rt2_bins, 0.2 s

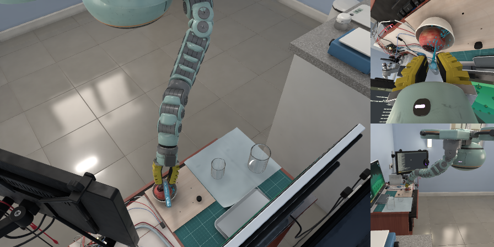R 208 -564 856, -4 -63 -78, 92 29 -28, 16. Camera 372 -1000 1711, -12 62 -77, 99 14 -4

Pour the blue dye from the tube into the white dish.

0 128 128 128 122 126 127 219
